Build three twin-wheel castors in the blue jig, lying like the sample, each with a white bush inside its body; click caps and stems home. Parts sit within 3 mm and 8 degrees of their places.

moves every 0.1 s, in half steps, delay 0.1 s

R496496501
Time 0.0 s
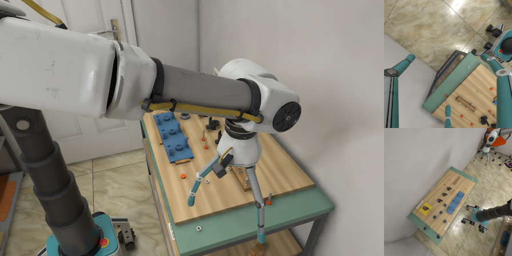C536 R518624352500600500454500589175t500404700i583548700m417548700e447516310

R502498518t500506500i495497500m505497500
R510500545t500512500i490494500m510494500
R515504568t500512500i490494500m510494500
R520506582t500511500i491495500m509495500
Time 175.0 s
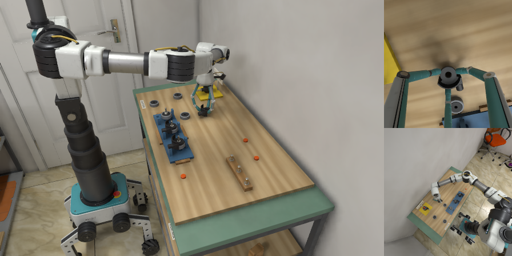C536 R508680544500600500454500411041t500474698i523514699m476514699e482587461

R456410487
R428408479
R404418472500502500500
R388434466e497458449
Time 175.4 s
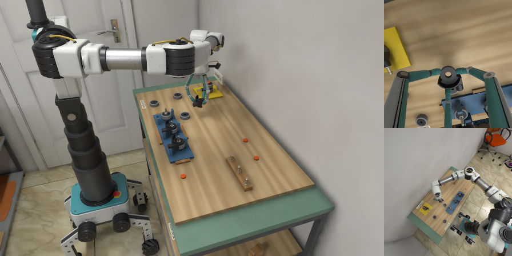C536 R499665541501600500454500411041t500474698i523514699m476514699e483580456

R379450461
R372468461t500514497m522489493
R370482461
R377500462
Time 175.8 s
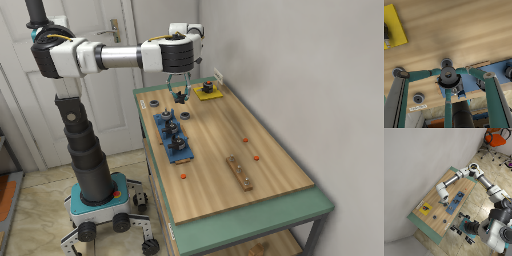C536 R478657534501600501453501412042t500474699i524514699m476515699e482573447

R390516465
R419534475
R450542487e500518500
R477532497
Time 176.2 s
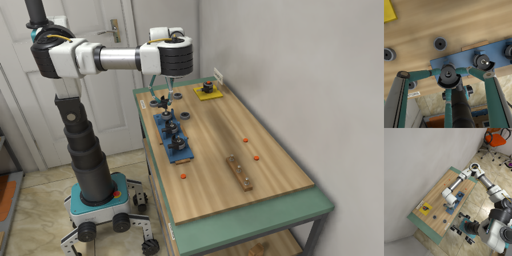C536 R461661529501600500453501412042t500474699i524513699m476515699e482574444

hold
R496502501
hold
hold
hold
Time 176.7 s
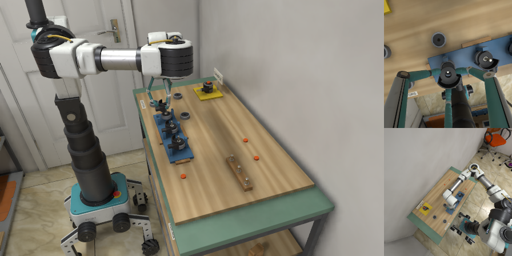C536 R459664528500600500453500412042t500474699i524513699m476515699e482575444

hold
R498498502
R500500502
R500502502
R498506502
R498510502i478489493m521487493
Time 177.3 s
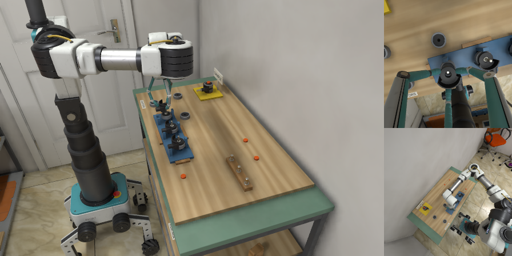C536 R459665528500600500453500412042t500474699i524513699m476515699e482576444

R498510502
R498510500
R496510501
R496512501
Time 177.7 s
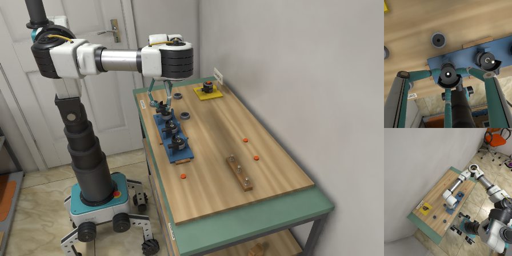C536 R459667528500600500453500412042t500474699i523514699m476514699e482577445

R497512503
R498510502500502500500
R498510500
R498510500i479488493m522489493
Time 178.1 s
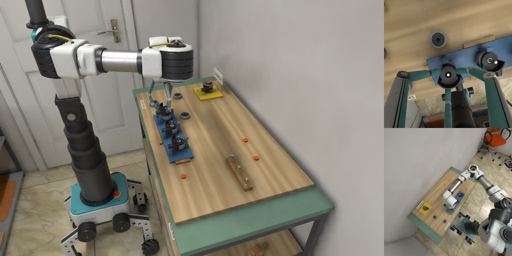C536 R459669529500600500453500412042t500474699i523514699m476514699e482578445

R498510500
R498510500
R496510501
R496510501
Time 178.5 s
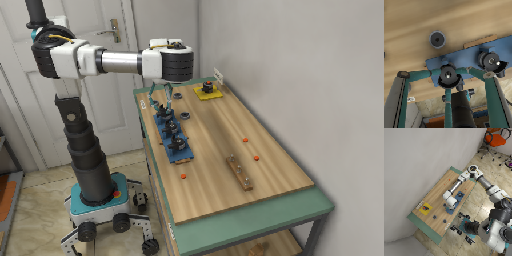C536 R459671528500600500453500412042t500474699i523514699m476515699e482580445

R497510503
R498510502
R498512500
R498508500
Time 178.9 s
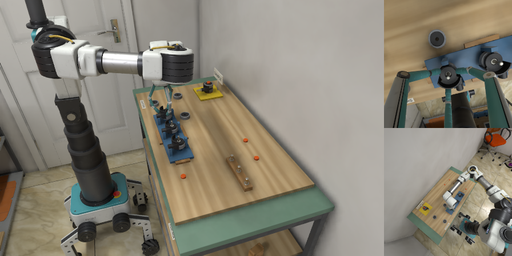C536 R459673529500600500453500412042t500474699i523514699m476515699e482581445

R498504500
hold
hold
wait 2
R498500500
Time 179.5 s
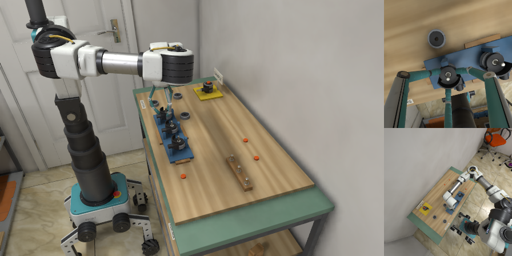C536 R459675528500600500453500412042t500474699i523514699m476515699e482582445

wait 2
Rt500507499i489494497m511494497
Rt500501500i500500501m500500501
Rt500499500i501501500m499500500
Rt500499500i501501500m499501500
Rt500498499i501501499m499501499
Rt500498500i502501500m498501500
Rt500492500i507504500m494503500
Ri506503500
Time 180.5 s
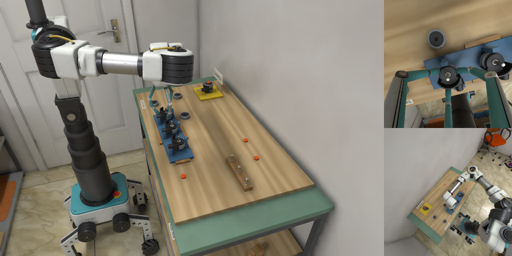C536 R459675528500600500453500412048t500470699i526515699m473516699e482582445

hold
hold
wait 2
R497488503
R496468501
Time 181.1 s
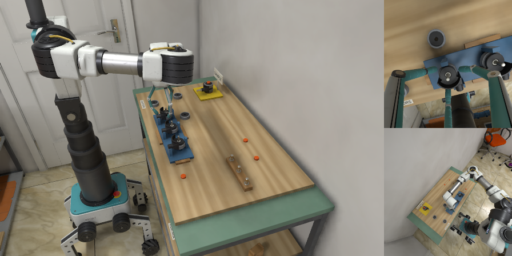C536 R459675528500600500453500412061t500463699i532519699m468519699e482582445

R493446508
R490426519
R477430546500498500500
R462450580e506474581
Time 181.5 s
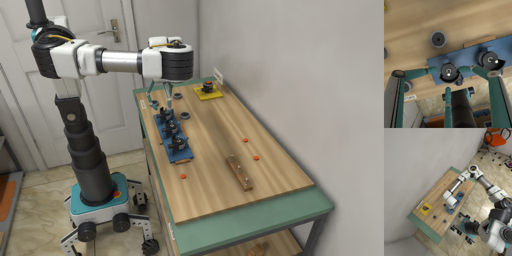C536 R459667529500600500452500412061t500463699i532519699m468519699e482578446

R449480603
R444500615
R444518615
R445532613500498500500
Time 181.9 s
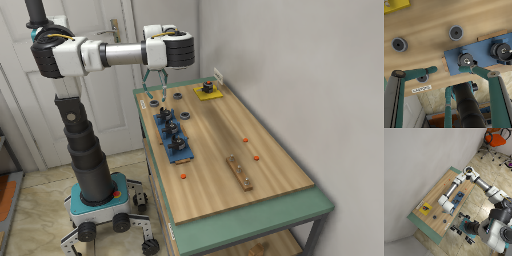C536 R451661545500600500453500412061t500463699i532519699m468519699e483575464

R449548602
R457560585
R469566562
R481562535
